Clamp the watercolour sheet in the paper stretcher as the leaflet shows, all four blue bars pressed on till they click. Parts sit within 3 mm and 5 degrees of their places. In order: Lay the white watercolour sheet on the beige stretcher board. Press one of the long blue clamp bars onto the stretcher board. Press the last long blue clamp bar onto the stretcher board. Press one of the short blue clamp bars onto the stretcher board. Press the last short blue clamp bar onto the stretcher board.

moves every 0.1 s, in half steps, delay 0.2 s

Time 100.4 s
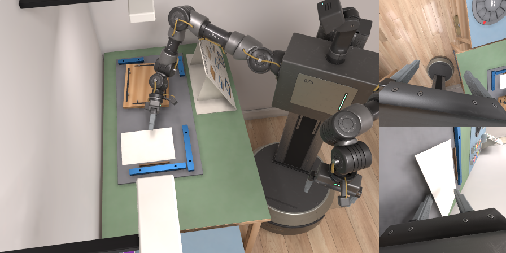C554 R453835492483553417507417445054e492744571 L599753368500600500408500540110e645694415

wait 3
R500502500
hold
hold
R499500494
R501500490502500498500
R500498486
R500498486
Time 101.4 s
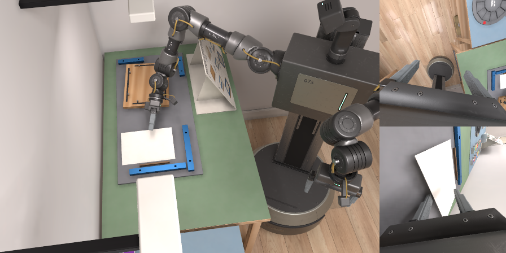C554 R453835491483554417507417445054e491744571 L599753369500600500408500540110e645694415

R501498488
hold
R502496498
R502492498
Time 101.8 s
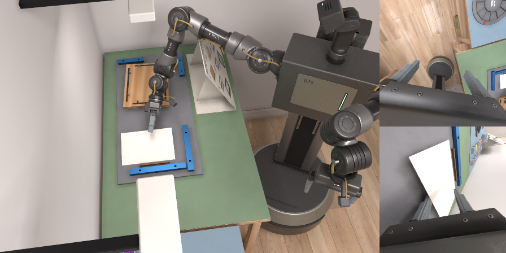C554 R453835489483554418506417444054e491744571 L599753368500600500408500540110e645694415

R502484498
R502474496
R501464492
R503456488
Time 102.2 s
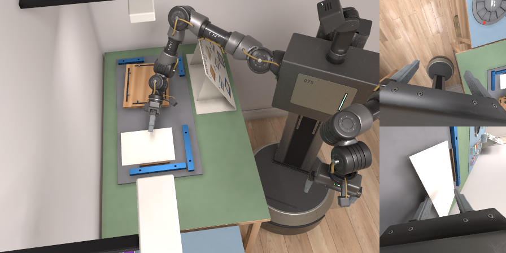C554 R453832488483554418506417444054e492743572 L599753369500600500408500540110e645694415

R501454488
R502458486500500500460
R501472492500500500460
R502488498500500500460
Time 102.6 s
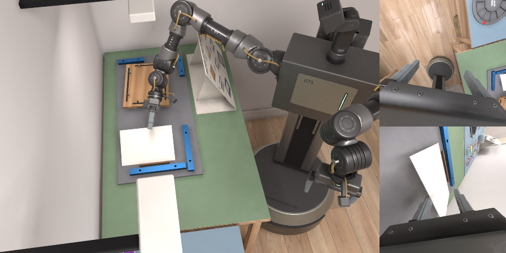C554 R453824486483554418506417444052e494738574 L599753369500600500408500540110e645694415

R500498504498500500463
R498500502
hold
hold
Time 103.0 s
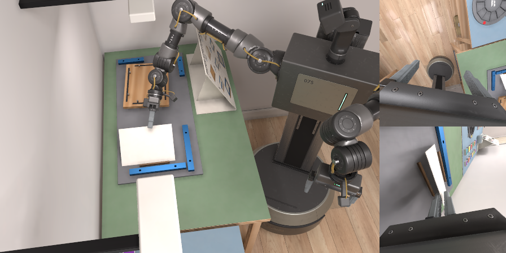C554 R453822486483553417506417445000e495737574 L599753369500600500408500540110e645694415

hold
R500470504
R499442512502502500500
R495420529504510502500
